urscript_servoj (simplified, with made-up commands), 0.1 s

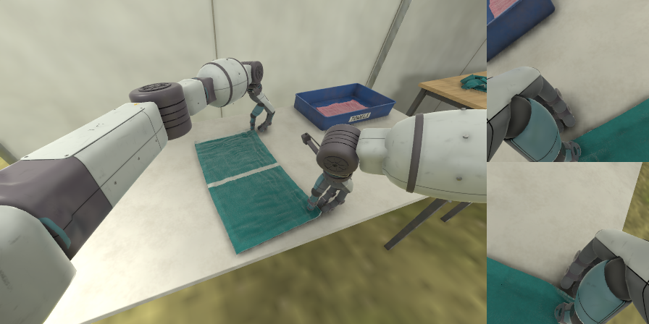R joints 128 29 -113 112 75 -80 131, 647 -17 34, -24 24 -94, 67 -66 -34, 24, tips 22 36 153, 30 80 154, 6 81 154. L joints 110 26 -80 34 91 -71 -38, 971 324 30, -24 23 -94, -68 65 33, 25, tips 21 -35 153, 30 -80 154, 6 -81 155. Torso joints 393. Base. Head 26 43. Camera 225 35 549, 66 32 -68, 44 -90 0
right: servoj([2.2385, 0.4986, -1.9805, 1.9542, 1.3059, -1.3950, 2.2778])
right: rq_move(203)
right: set_thumb([0.022, 0.036, 0.153])
right: set_index([0.030, 0.080, 0.154])
right: set_middle([0.006, 0.081, 0.154])
left: servoj([1.9217, 0.4535, -1.3971, 0.5987, 1.5905, -1.2456, -0.6683])
left: rq_move(201)
left: set_thumb([0.021, -0.035, 0.153])
left: set_index([0.030, -0.080, 0.154])
left: set_middle([0.006, -0.081, 0.155])
set_torso([0.393])
set_base([0.000, 0.000, 0.0000])
set_head([0.4516, 0.7518])

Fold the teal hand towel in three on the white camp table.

right: servoj([2.2508, 0.4776, -2.0001, 1.9621, 1.2610, -1.4288, 2.3128])
right: rq_move(192)
right: set_thumb([0.021, 0.033, 0.153])
right: set_index([0.030, 0.083, 0.154])
right: set_middle([0.006, 0.083, 0.154])
left: servoj([1.9065, 0.4805, -1.3683, 0.6431, 1.6039, -1.2011, -0.6662])
left: rq_move(191)
left: set_thumb([0.021, -0.033, 0.153])
left: set_index([0.030, -0.083, 0.154])
left: set_middle([0.006, -0.083, 0.155])
set_base([0.000, 0.000, 0.0002])
set_head([0.4487, 0.7498])
